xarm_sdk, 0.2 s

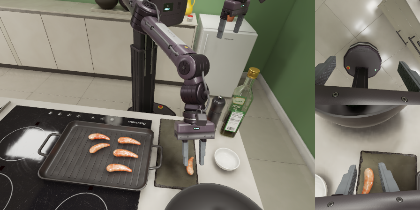R 764 -460 73, 47 -32 -82, -56 -83 0, 38. L 511 -28 307, 0 0 -100, 0 -100 0, 110. Camera 924 -775 567, -56 51 -65, 64 77 6
right.set_servo_cartesian([763.8, -460.2, 72.6, -179.8, -34.7, -34.4])
right.set_gripper_position(293)
left.set_servo_cartesian([511.3, -27.7, 307.0, -179.8, 0.1, 0.0])
left.set_gripper_position(850)

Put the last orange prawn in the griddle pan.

right.set_servo_cartesian([764.3, -460.1, 56.6, -180.1, -34.8, -34.2])
left.set_servo_cartesian([511.6, -27.4, 306.9, -179.9, 0.1, 0.0])
